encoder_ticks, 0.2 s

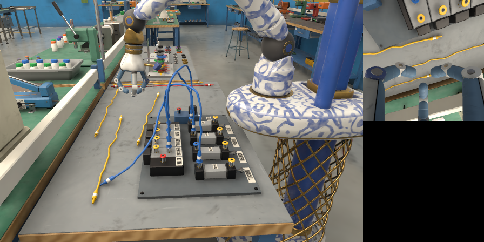R joints -22 37 -29 94 29 50 -62, 580 22 968, 10 7 -99, 73 67 12, 29, tips 0 -23 133, 20 11 132, -19 11 132. Torso joints 570. Base. Camera 444 928 1309, -4 -89 -45, -100 5 -1
1801,2470,1713,3123,2373,2613,1342,29,0,-23,133,20,11,132,-19,11,132,570,0,0,2048

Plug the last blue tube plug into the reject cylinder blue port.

1783,2495,1683,3074,2416,2633,1519,29,0,-23,133,20,11,132,-19,11,132,570,0,0,2048
